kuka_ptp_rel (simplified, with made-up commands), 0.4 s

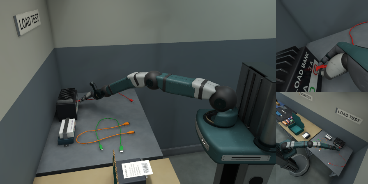R joints 33 82 38 0 86, 816 -445 60, 89 14 -43, 3 -97 -25, 0, tips 8 39 123, 16 59 126, 6 45 63. Torso joints 663. Base. Camera 425 793 705, 0 -90 -43, -100 0 0

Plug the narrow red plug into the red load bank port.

PTP_REL {A1 0.04, A2 1.08, A3 -1.22, A4 0.17, A5 -0.02}
